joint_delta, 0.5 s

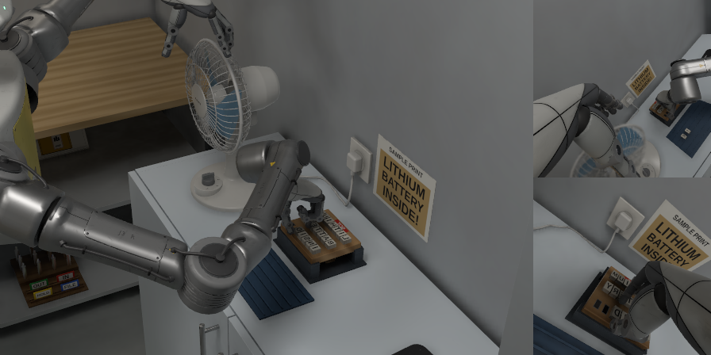R joints 63 30 -54 88 -137 73 -134, 664 17 880, 0 0 -100, 95 31 0, 15, tips 15 29 134, 16 74 135, 7 47 77, -11 44 70. L joints 103 68 -52 119 -89 101 -107, 465 144 1248, 0 0 -100, -100 0 0, 104, tips 9 10 133, 25 -112 135, 6 -113 135, -11 -113 131. Torso joints 698. Base. Camera 355 -1420 1990, 13 82 -56, 99 -16 1

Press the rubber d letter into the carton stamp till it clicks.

R486513505549492524521499t500500500i500498501m500500503r500500501 L499500500501500499501500 T501 B500500500
